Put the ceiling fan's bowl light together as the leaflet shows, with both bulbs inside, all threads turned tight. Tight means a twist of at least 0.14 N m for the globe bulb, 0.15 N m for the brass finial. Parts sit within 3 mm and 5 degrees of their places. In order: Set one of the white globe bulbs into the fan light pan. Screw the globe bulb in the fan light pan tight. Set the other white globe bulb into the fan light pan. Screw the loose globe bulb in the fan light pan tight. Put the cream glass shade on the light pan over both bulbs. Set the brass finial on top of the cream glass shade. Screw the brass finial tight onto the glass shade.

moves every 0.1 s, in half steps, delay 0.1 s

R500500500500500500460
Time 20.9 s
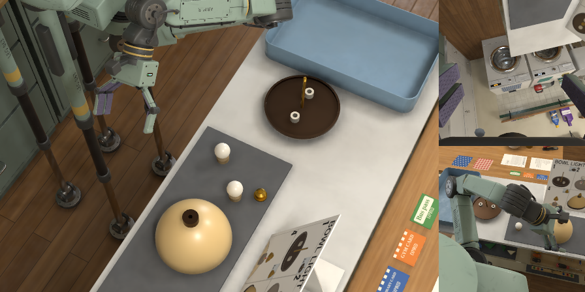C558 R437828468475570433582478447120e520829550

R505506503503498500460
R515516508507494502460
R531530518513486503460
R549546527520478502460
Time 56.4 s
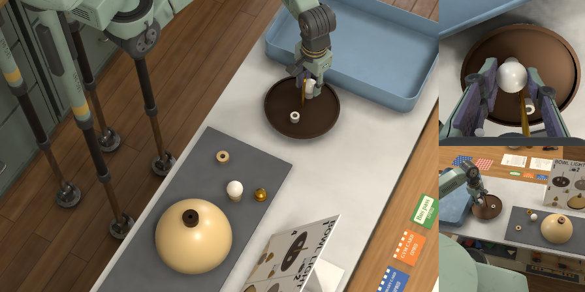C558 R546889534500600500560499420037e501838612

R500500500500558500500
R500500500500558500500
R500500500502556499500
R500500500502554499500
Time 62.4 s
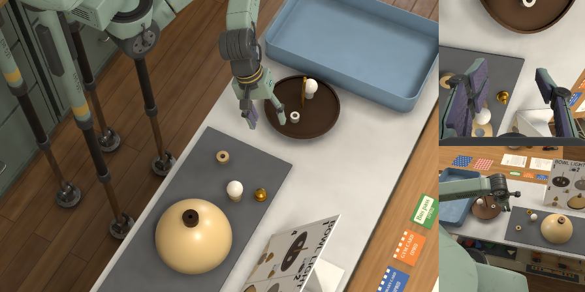C558 R514874496527594481594470484062e506822598

R432502419475444521500e543514417
R432502419477446522500e533502418
R434502425478448521500e521488420
R445500437483456517500e521502428
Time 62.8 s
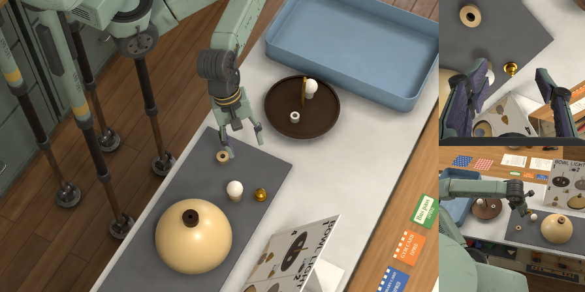C558 R500874479522594475595485527062e514822581

R459500451486466514500e521522438
R473500468491478511500e516522460
R487500485
R495500497498496501500
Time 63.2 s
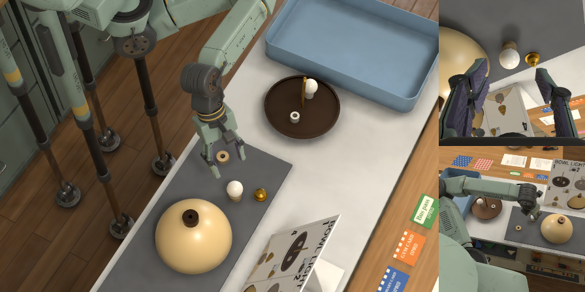C558 R491874469520594471586498551062e517824568

hold
hold
R503504495504502505492
R506510492509502508500
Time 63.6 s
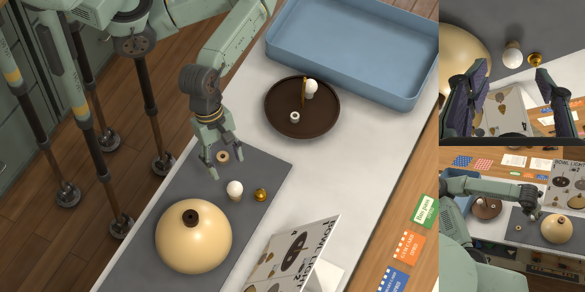C558 R490874469520594471585498552062e518824567

R511516485517500512500
R515522480524500516500
R518526475528500518500
R519532476529500520500
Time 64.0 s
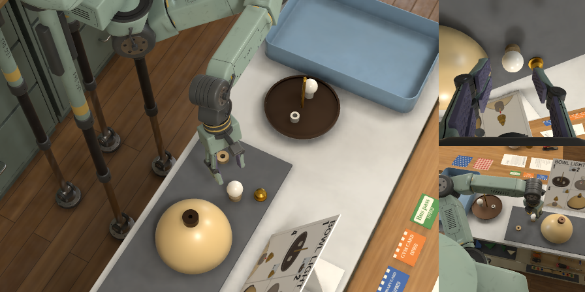C558 R492877466511598482586500552054e519825560

R515548480523500515500
R510562487515500508500
R503558495508500504500
R502542499
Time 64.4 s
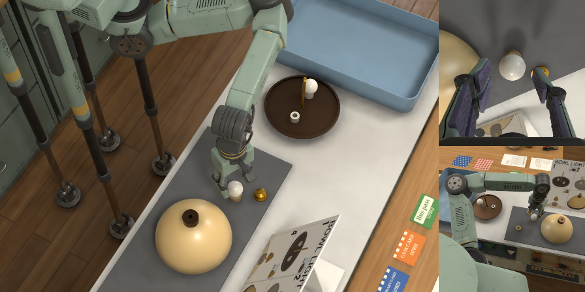C558 R495887461500600499586500552054e520829549

R500522500
R500508500
hold
R500500500499500498476
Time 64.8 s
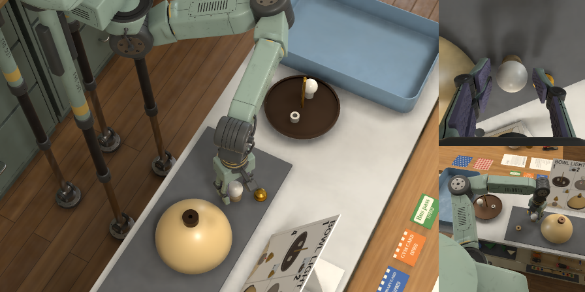C558 R496893461500600500586500552054e521832548

hold
hold
hold
hold
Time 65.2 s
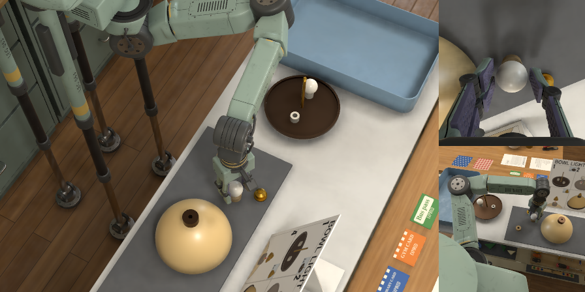C558 R496893461501600500586500552046e521831548

hold
hold
hold
R500500500500500500490
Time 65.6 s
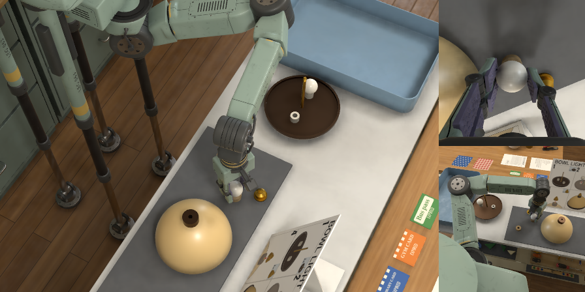C558 R496893461501600500586500552037e521831548

hold
hold
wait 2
R500486500
R501468502
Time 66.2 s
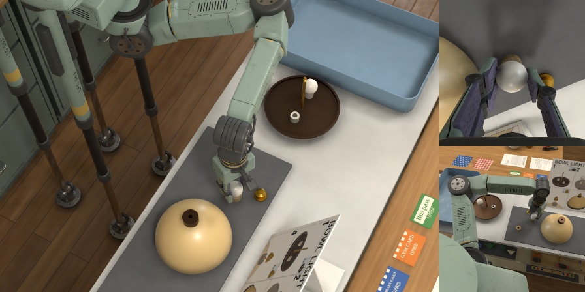C558 R496893461500600500586500552037e521831548

R505442506
R511428517501500502500
R529434541
R549452566
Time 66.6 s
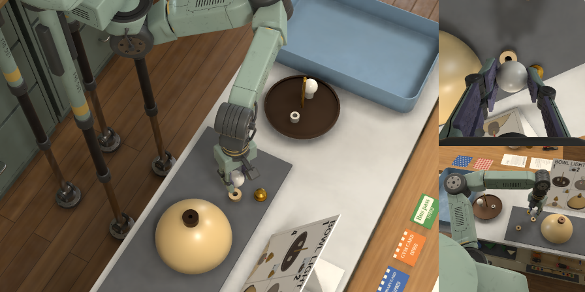C558 R497881464500600500586500552037e519827550

R559476581e498508588
R563492585
R564500590
R564500590
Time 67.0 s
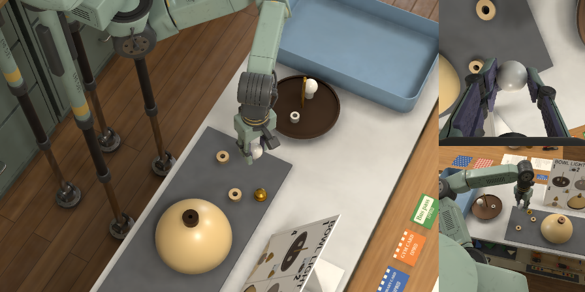C558 R510876480500600500586500552037e519827567

R563500588
R566500588
R566502588
R563502585500498500500
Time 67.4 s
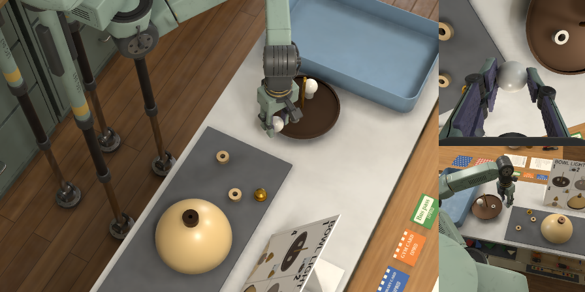C558 R523876499500600500586500552037e515830585

R558508579e468494561
R551516570e468488553
R530524542e482498531
R513530518
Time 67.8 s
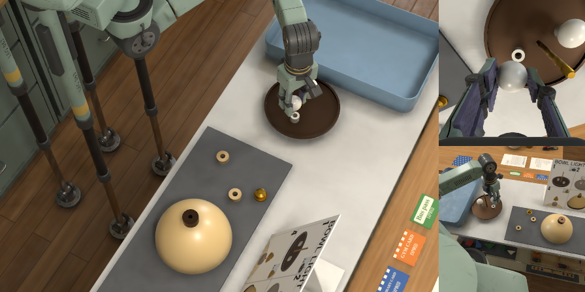C558 R535878514499600500585501552037e509831599

R504522505
hold
hold
hold
hold
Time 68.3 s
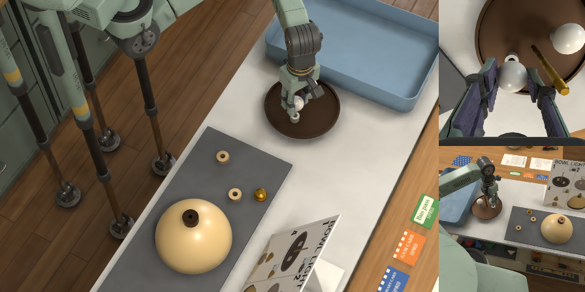C558 R536882515500600500585500552037e508832601

R499504498
R499508498
R500512497
R502512499502498499500
R500512500
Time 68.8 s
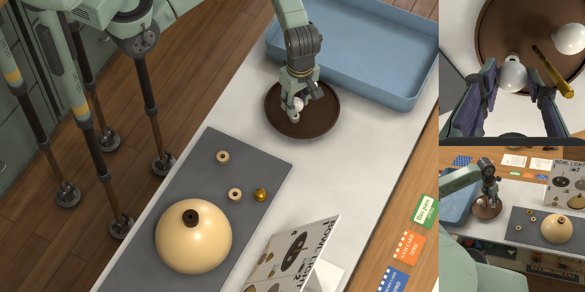C558 R535883515500600500585500552037e508833601

R500512500
R500512500
R500512500
R500512500
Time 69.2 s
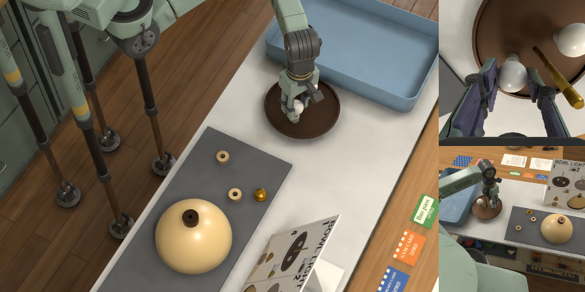C558 R536886515500600501585500553037e508834600

R500512500
R500510500
R500508500
R500500500
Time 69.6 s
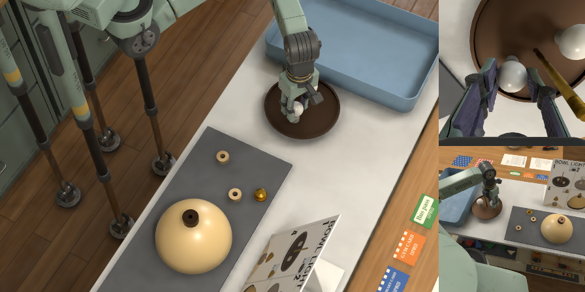C558 R536887515500600501585499553037e509834601

hold
hold
hold
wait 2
R500500500500514500500
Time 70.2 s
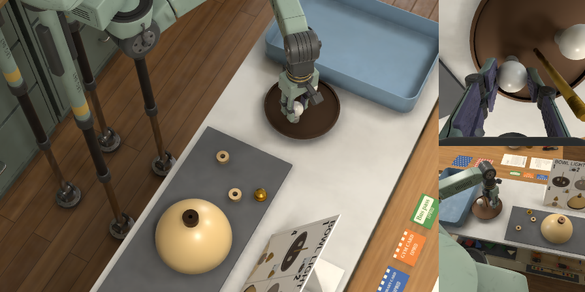C558 R536887515500600501585499553037e509834601

R500500500500534500500
R500500500500568500500
R500500500500598500500
R500500500500614500500
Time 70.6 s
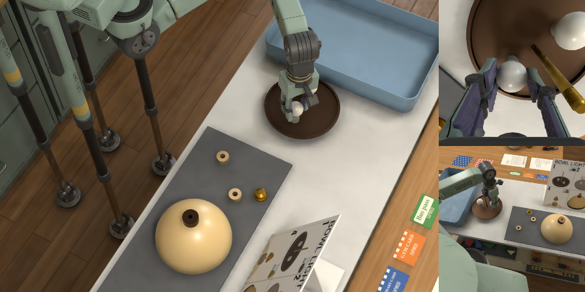C558 R536888515500600500595499531037e509836601

R500500500501616502500
R500500500501614502500
R500500500501618502500e498492501
R500500500501614502500
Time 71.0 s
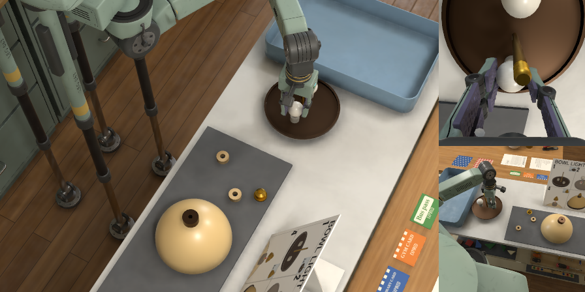C558 R535888515501600500587500450037e510841601

R503500500501604502510
R503500500501554502500
R502500499501494502500
R499500498500438500500
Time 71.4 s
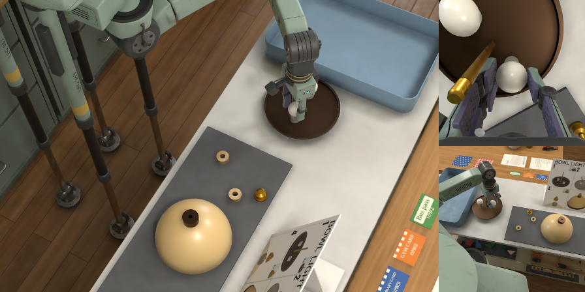C558 R536888515500600500538500408041e510841601

R500500500500402500500
R498500501500386500500
R498500501500382500500
R500500500500384500500
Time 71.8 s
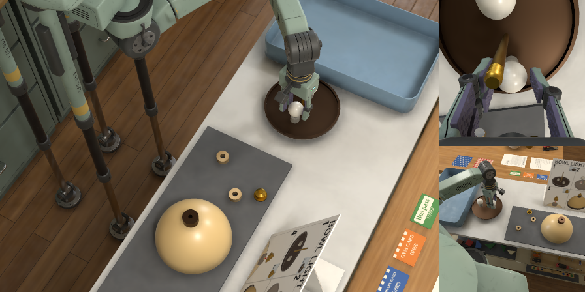C558 R536888515500600500583500445047e509837601

R500500500500384500500
R500500500500386500500
R500500500500394500484
R500500500500444500500
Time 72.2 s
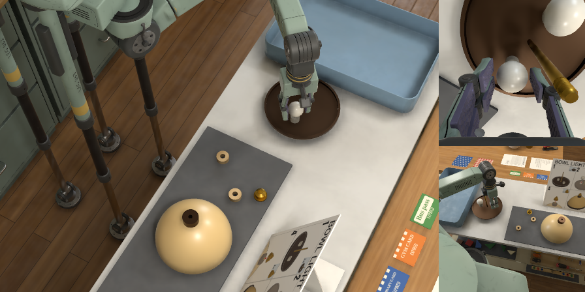C558 R535888515500600500599500515047e508831601

R500500500500504500500
R500500500500562500500
R500500500500598500500
R500500500500614500500
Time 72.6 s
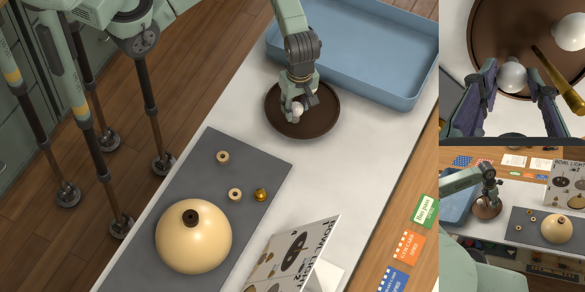C558 R536888515500600501595500531038e507830601

R500500500500612500491
R499500498500586500500
R499500498500556500500
R500500500498542501500
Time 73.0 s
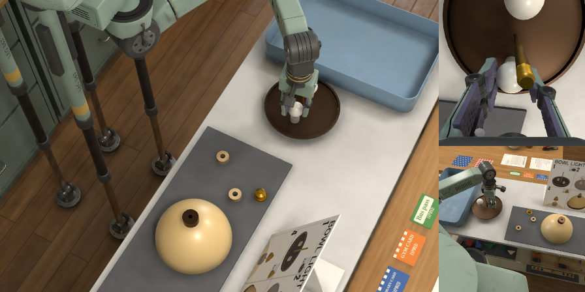C558 R536888515500600501591500458037e509836601

R500500500498538501500
R500500500500538500500
R499500498500542500500
R500500500500568500500
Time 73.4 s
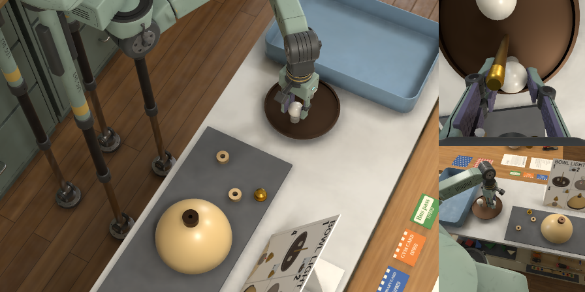C558 R536888515500600500575500434037e509837601

R500500500500588500510
R500500500500550500500
R500500500500494500500
R500500500500438500500
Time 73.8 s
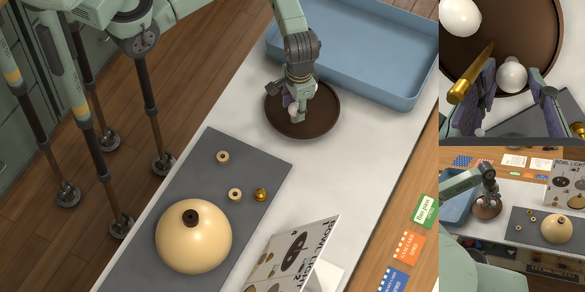C558 R536888515500600500538500407045e510840601

R500500500500404500500
R500500500500388500500
R500500500500382500500
R500500500500382500500
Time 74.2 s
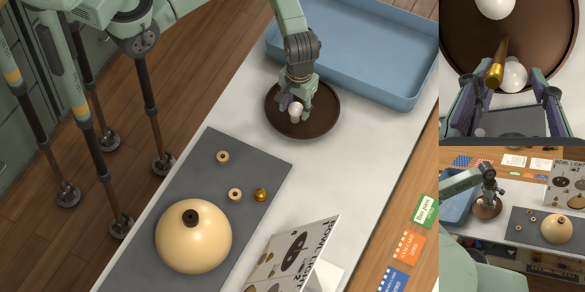C558 R535888515500600500583500444047e509836601

R500500500500384500500
R500500500500384500500e493476501
R500500500499394498484
R500500500500446500500
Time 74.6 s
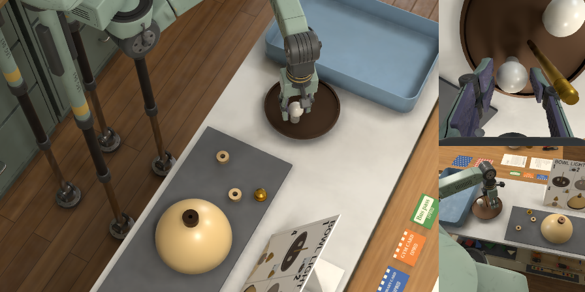C558 R536888515500600501597500526047e508831600

R500500500500506500500
R500500500500562500500
R500500500500598500500
R500500500500614500500
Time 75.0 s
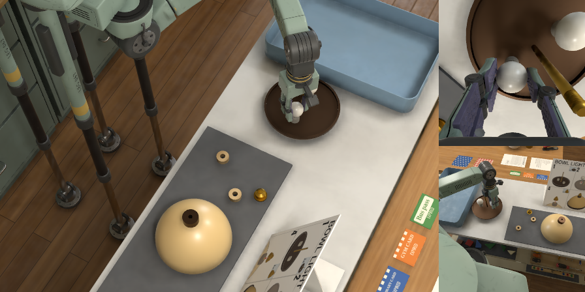C558 R536888515500600501595500531037e507830601

R500500500500616500492
R500500500500616500500
R500500500500612500500
R500500500501586502500
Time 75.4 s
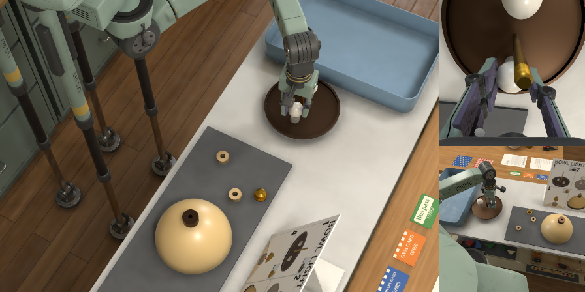C558 R536888515500600500587500452037e509836601

R500500500501556502500
R500500500500542500500
R500500500500540500500
R500500500501538502500
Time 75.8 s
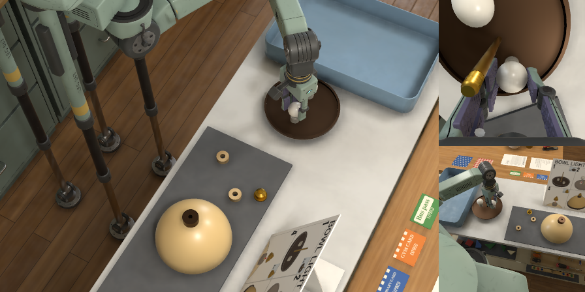C558 R535888515501600500554500416037e509839601

R500500500501532502510
R500500500500508500500
R500500500500476500500
R500502500500434500500
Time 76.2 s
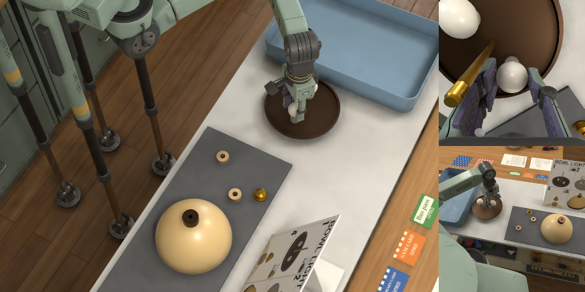C558 R535888515500600500536500407043e510840601

R500500500500402500500
R500500500500386500500
R500500500500384500500e496478498
R501500502500386500500
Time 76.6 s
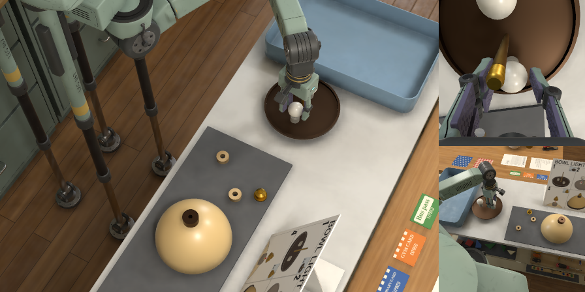C558 R535888515500600500584500445047e509836601

R500500500500382500500
R500500500500384500500
R500500500500396500484
R500498500500444500500
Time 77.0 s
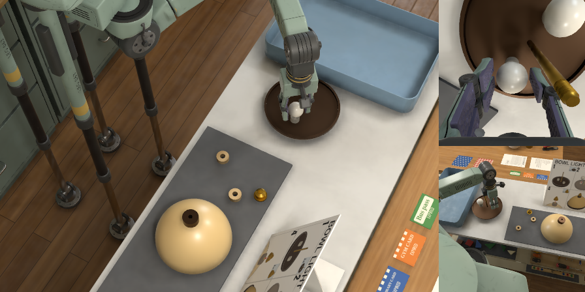C558 R535888515500600501599500514047e508831600

R500500500500504500500
R500500500500562500500
R500502500500598500500
R500502500498614501500
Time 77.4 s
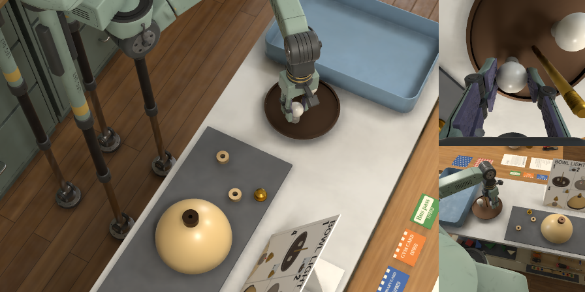C558 R536888515500600501595500531038e507830600

R500502500498610501492
R500502500500586500500
R500502500500558500500
R500502500500542500500
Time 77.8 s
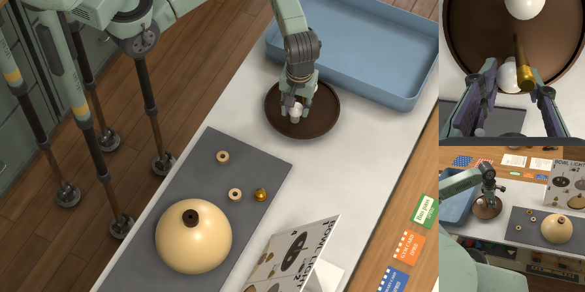C558 R536888515500600500591500459037e509836601

R500502500500538500500
R500502500500538500500
R500502500500544500500
R500502500500570500500
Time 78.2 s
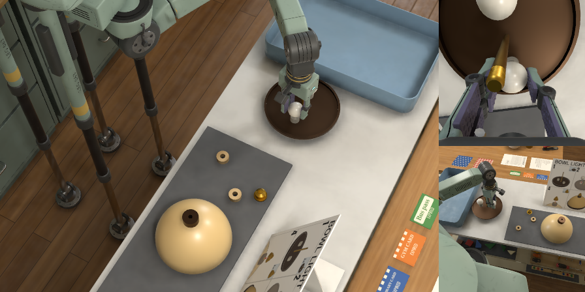C558 R536888515500600500575500434037e509838601

R500502500501588502510
R500502500500552500500
R500502500500494500500
R500500500500438500500
